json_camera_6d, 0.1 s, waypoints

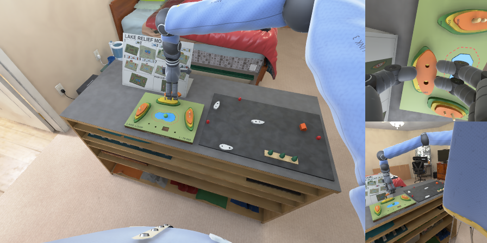R -44 -147 906, 0 63 78, -12 77 -63, 29, tips 0 -27 159, 15 25 160, -15 25 160. Base. Camera 718, 0 -62 -78
{"arm": {"position": [-0.044, -0.147, 0.906], "rotation": [0.993, 0.089, -0.075, -0.116, 0.770, -0.627], "gripper": 0.029, "thumb": [0.000, -0.027, 0.159], "index": [0.015, 0.025, 0.160], "middle": [-0.015, 0.025, 0.160]}, "base": [0.000, 0.000, 0.000]}

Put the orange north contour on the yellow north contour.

{"arm": {"position": [-0.076, -0.147, 0.928], "rotation": [0.974, 0.176, -0.144, -0.227, 0.759, -0.610], "gripper": 0.014, "thumb": [0.000, -0.022, 0.157], "index": [0.015, 0.020, 0.158], "middle": [-0.015, 0.021, 0.159]}, "base": [0.000, 0.001, 0.000]}
